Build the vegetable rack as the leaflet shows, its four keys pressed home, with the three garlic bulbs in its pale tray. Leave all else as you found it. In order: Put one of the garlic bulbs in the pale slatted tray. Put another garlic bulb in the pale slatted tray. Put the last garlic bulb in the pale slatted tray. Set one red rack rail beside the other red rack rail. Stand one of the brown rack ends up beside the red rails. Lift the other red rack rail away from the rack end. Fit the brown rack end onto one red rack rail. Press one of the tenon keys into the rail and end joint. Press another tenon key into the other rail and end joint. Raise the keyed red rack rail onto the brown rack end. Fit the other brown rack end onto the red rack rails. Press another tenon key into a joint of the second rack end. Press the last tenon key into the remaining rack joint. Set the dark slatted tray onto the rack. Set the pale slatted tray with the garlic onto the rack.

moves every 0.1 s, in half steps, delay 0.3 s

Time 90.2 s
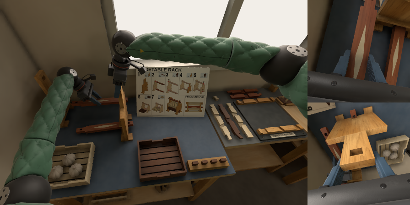C546 R461608370473596496514500401060e601556343 L426650397549587506513500401037e419611268

L472386471e501456513
L463396458e494460500
L453410442e485466484
L448422428e477472467
L457446420500498500500
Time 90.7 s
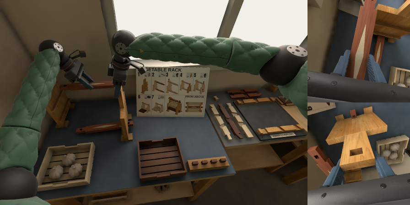C546 R461608370473596496514500401060e600556343 L423618394549587506513500401037e415599267

L471458417
L496476426
L519490438
L538512456
L547526471
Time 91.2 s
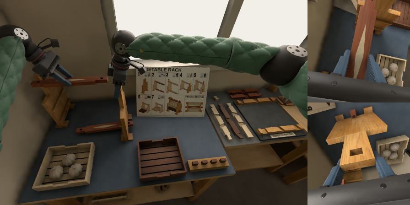C546 R461608370473596496514500401060e601556343 L410600373549587507514500401037e404593248

L543532484
L536532494
L520518498501500499500
hold
hold
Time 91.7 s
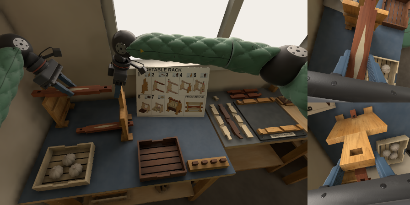C546 R461608370473596496514500401060e601556343 L419605364549587507514500401037e401598240

hold
hold
hold
L504496499
hold
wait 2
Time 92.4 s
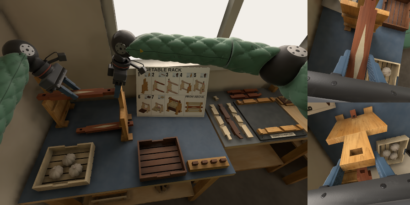C546 R461608370473596496514500401060e601556343 L421607364549587507514500401037e401599239

L511494500
L518494502
L524496502e508502520
L530496502e508502517
L537494504
L542494504
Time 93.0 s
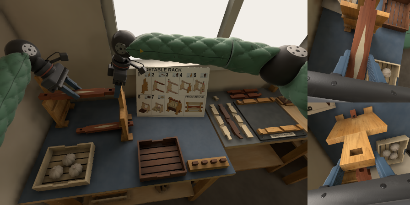C546 R461608370473596496514500401060e601556343 L423608365549587507514500401037e401599240

L542494504
L535494502
L527496502
L520496500
hold
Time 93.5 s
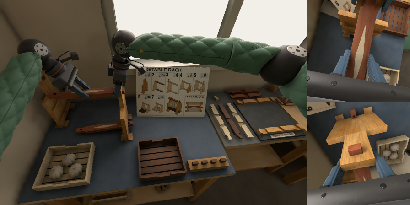C546 R461608370473596496514500401060e601556343 L433607366549587507514500401037e402600242

L506494497500498500500
hold
hold
R506492497
hold
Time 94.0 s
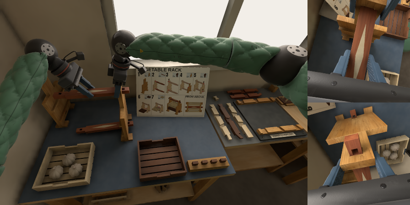C546 R461608370473596496514500401060e601556343 L436608366549587508515500401037e402600242

R503492497
hold
R503496497500500500521
hold
hold
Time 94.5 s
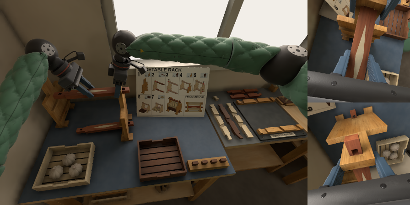C546 R461608370473596496514500401060e600555343 L436608366549587507515500401037e402600242

hold
hold
R506484497
R511464497
R517448500
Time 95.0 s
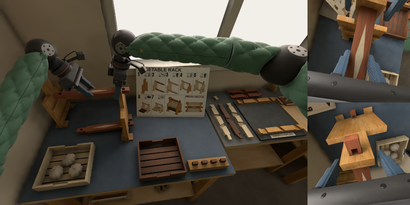C546 R461608370473596496514500401081e601556343 L436607366549587508515500401037e402600242

R518442499
R521450496497504497500
R527466494493510496500
R546492490489516494500
R570512481485522490500
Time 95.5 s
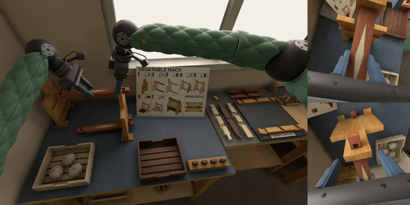C546 R464599370473596496514500401081e603551343 L436607366549587508515500401037e402600242

R591528471483526485500
R601536467485528484460
R604542464485528481460
R603546460484530480460e553516513
R599548459482532478500e548514510
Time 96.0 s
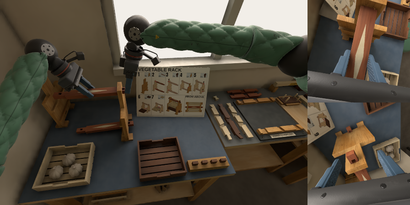C546 R478599366480597489497489401081e615549345 L436608366549587507515500401037e402600242

R599550459482534476500e546516508
R599554456482538473500
R597556454479540473500
R595558454478546471500
R592560457477548470500
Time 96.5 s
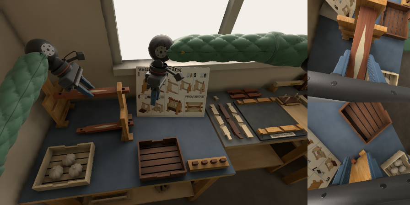C546 R508614355495597477461477411035e638550349 L436607366549587508515500401037e402600242

R590560458475550468500
R590562461474552470500e548536504
R590560464475548471500e554536501
R590560464477544473500e555540500
R586564460478538474500e557544499
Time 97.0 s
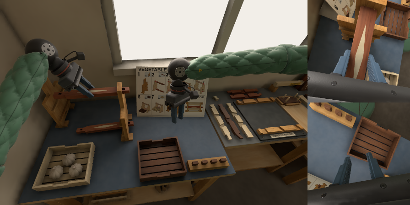C546 R533631344507590456421478443035e655557350 L436607366549587507515500401037e402600242

R577564457481532477500e545544498
R566566451484526480500e537544498
R552568445489520483500e520544500
R532554453493512487500e503536503
R515534466495508491500e490524504
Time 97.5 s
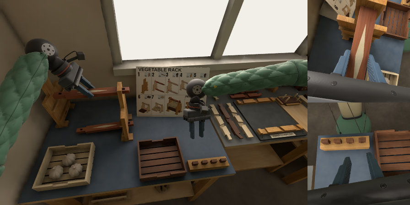C546 R554646334507578438403491477035e669564349 L436607366549587508515500401037e402600242

R508520479e487518504
Re491510503
hold
hold
R503508492
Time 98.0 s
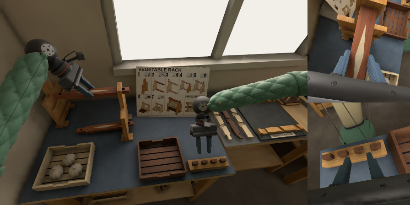C546 R561660324508573432401500489035e674570349 L436608366549587508515500401037e402600242

R502518484
R502524479
R505526476
R505522476
R505516482501500501500
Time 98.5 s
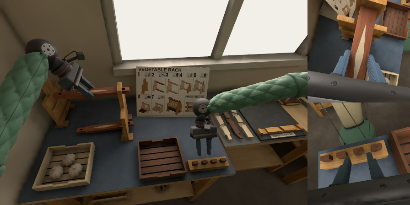C546 R561662322507573432401500489035e674571349 L436607366549587508515500401037e402601242

R503508489
R502500496500500500465
hold
hold
hold
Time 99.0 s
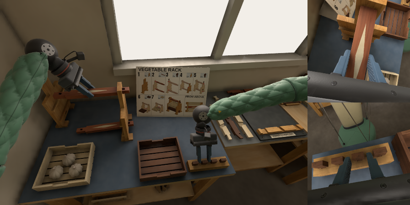C546 R562668317507573432401500489035e673574349 L436607366549587508515500401037e402601242

R503494500
R504480499
R503462497
R500452497503502500500
R497450500504504499500
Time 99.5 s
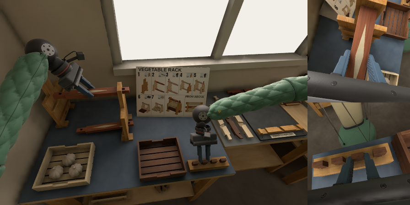C546 R562666317507573432401500489025e674573349 L436608366549587507515500401037e402601242

R487456512504510499500
R470462526509520497500
R447466545513528499500
R428470558516532502500
R415476567516536502500
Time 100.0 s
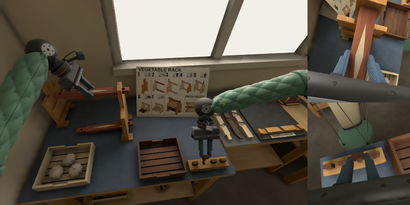C546 R558655321503576435400502498025e675565348 L436607366549587508515500401037e402601242

R409480570514540503500e445484509
R408486566514542506500
R405490566514546506500
R407494561510550507500
R402494560508554509500
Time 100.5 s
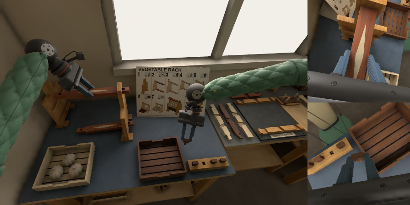C546 R535649339481584449405499532025e663558349 L436607366549587507515500401037e402600242

R402496560503558509500
R399496560498562510500
R400496557496562510500
R402498554493558510500
R398504553488552511500
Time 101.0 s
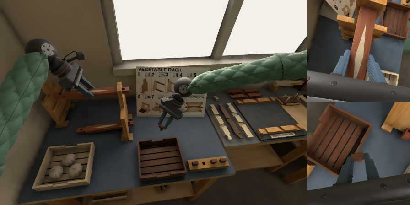C546 R507648356454583469434492575025e649555350 L436608366549587508515500401037e402600242

R400510548488546511500
R410522539490540510500
R419530525491532511500
R439528511494520508500
R463522502497512506500
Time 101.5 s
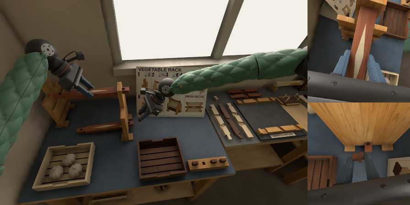C546 R482650369438577485472497596025e632555349 L436608366549587507515500401037e402600242

R486510500
R499502496
R503496497
hold
hold
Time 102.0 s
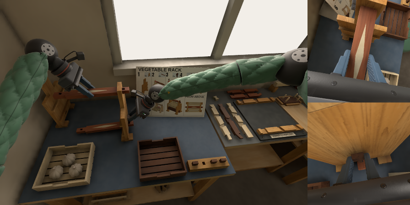C546 R470656371433573490485500599025e619560348 L436608366549587507515500401037e402600242

R500502500500502500500
R500506500
R501508499
R501506499
R501506499
R501508499
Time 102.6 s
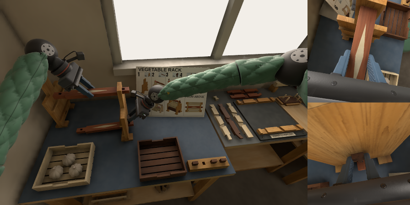C546 R469658371433573491486500599025e618561348 L436607366549587508515500401037e402600242

R503512497
R503510497
R503508497
R503508497
R503508497
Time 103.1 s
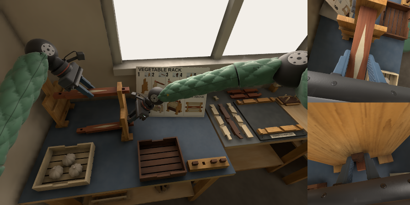C546 R469661371433573491486500599025e617563349 L436607366549587508515500401037e402600242

R501508499
R501508499
R501510499
R501510499
R501508499
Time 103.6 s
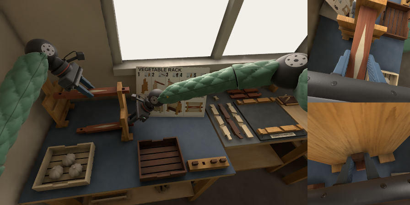C546 R469663371433573491486500599025e617565349 L436607366549587508515500401037e402600242

R503510497
R503514497
R503518497
R501498499500500500500 L501498499500500500500
R501496499500500497500
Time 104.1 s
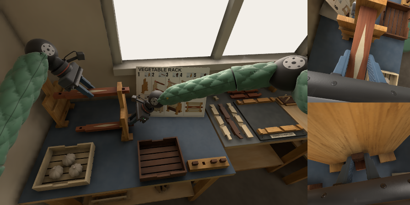C546 R469665371432573491486500599025e617567349 L436607366549587508515500401037e402600242

hold
L503494497
hold
hold
R501498499500500500511
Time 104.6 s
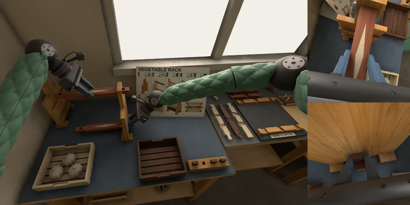C546 R469666371433573490486500599025e617566349 L436608366549587507515500401037e402600242

hold
R501498499501502499500
hold
R502492496
R514480498
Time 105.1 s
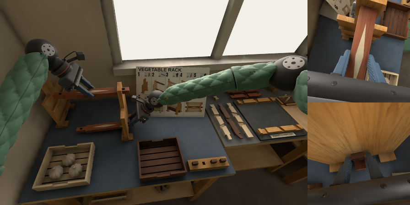C546 R469666372433574491487500599036e616566349 L436608366549587508515500401037e402600242

R528466501501498501500
R551460498503492497500
R570462492507482493500
R591466480510472490500
R608474466510462488500
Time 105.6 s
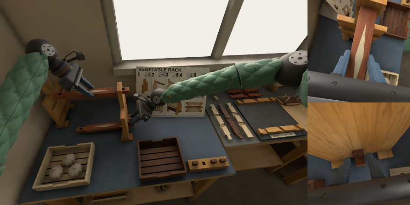C546 R473662372433574491486499599036e619562349 L436608366549587508515500401037e402600242

R617482458510454488500
R619490453509450489500
R619494453509448489500
R621494454509444489500
R623494452507442490500
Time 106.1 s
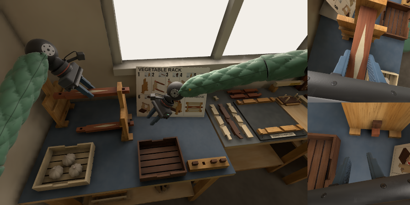C546 R500655364446581479454493589036e641555350 L436607366549587508515500401037e402600242

R624496451506444492500
R621496451504448490500
R621494451502450490500
R617494449500454492500
R617496446502456493500
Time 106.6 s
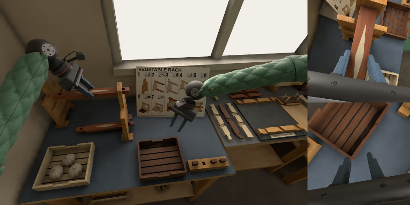C546 R533654352468587463416492554036e664556349 L436608366549587508515500401037e402600242

R617498444499458493500
R615500441496460493500
R605508439496462493500
R596514439496466496500e540506487
R571520449494472497500
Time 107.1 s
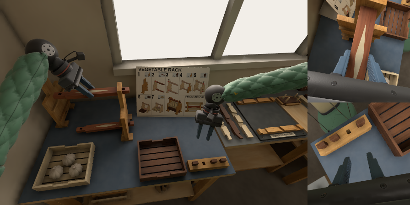C546 R567654336492589455401498513036e687554343 L436608366549587508515500401037e402600242

R542520463494478497500
R520516478496486498500
hold
R503500497
hold
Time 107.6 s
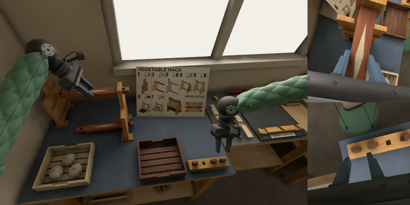C546 R583659325505587451401500490036e694556340 L436608366549587508515500401037e402600242

hold
hold
R504508496
R507522490499500499500
R507530485
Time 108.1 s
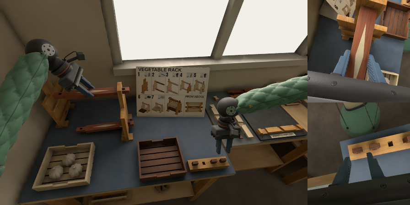C546 R583659325506587451401500489036e694556340 L436608366549587508515500401037e402600242

R505530482
R505526482
R505520485
R503510492
R502502496500500503464
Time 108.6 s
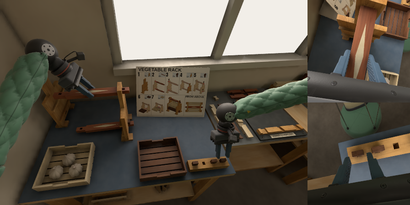C546 R584666321506587450401501489036e693559341 L436608366549587508515500401037e402600242

hold
R504498499500500500500
hold
R501494499
R501478499
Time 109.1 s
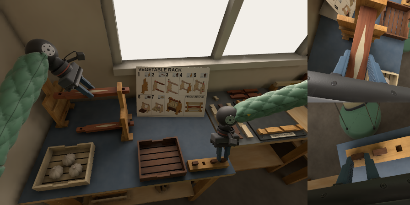C546 R584668320505587450401500489025e694561342 L436608366549587508515500401037e402600242

R501458499
R500448500
R496440501500504500500e499472496
R477434508504510499500e483464500
R456428517506516497500e469464505
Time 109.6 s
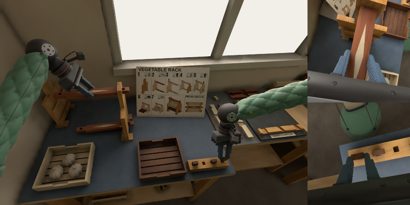C546 R584662320506587450401500489025e695559341 L436608366549587508515500401037e402600242

R434424527504520499500e456464509
R420422535506524500500
R413426536506528500500
R413430536506530500500
R411436537506532500500
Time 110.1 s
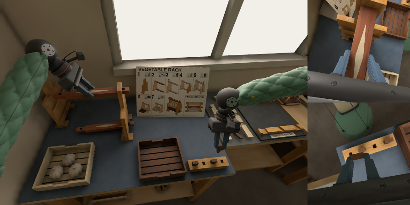C546 R572644325500588453400502503025e691548340 L436608366549587508515500401037e402600242

R408438540507534502500
R406440540506538503500e429468507
R406440540504544502500
R406438543504550502500
R407442544504552504500
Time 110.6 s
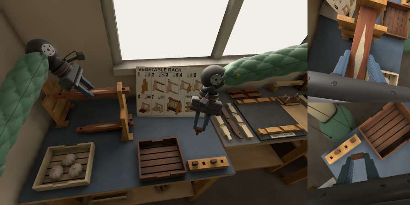C546 R544624337486591461407501536025e672534341 L436608366549587508515500401037e402600242

R407442544503552506500
R405440546501552504500
R404442547501548504500
R404446547500542506500
R404450547498538504500
